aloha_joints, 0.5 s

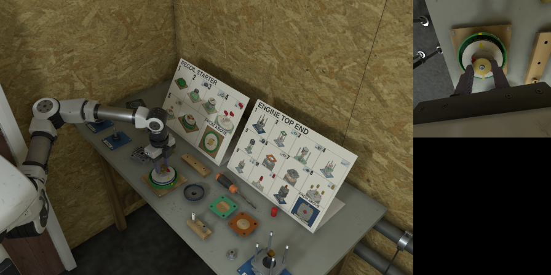R joints -44 109 90 105 71 86 -148, 717 -85 906, 0 0 -100, 100 -4 0, 34. Torso joints 546. Base. Camera 26 -820 1886, 61 46 -64, 60 -80 0
[-0.766, 1.905, 1.563, 1.826, 1.242, 1.494, -2.576, 0.31, 0.546, 0.000, 0.000, 0.000]

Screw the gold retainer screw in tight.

[-0.762, 1.796, 1.478, 1.828, 1.327, 1.599, -1.429, 0.23, 0.546, 0.000, 0.000, 0.000]
